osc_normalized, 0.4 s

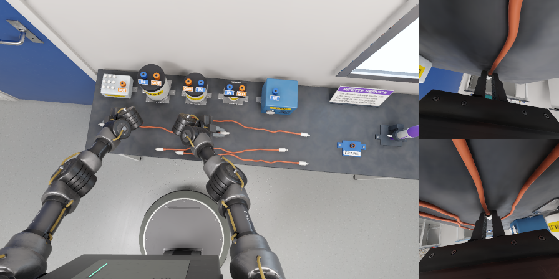R 535 -200 18, 1 -71 -71, 100 1 0, 13. L 570 300 18, 5 72 -69, -100 7 0, 13. Base. Camera 307 -153 1186, 17 0 -99, 0 -100 0

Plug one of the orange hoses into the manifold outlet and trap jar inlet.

[0.010, 0.030, 0.175, 0.002, -0.066, 0.068, 1.00, 0.009, -0.029, 0.175, -0.021, -0.142, -0.001, 1.00, 0.000, 0.000, 0.000]
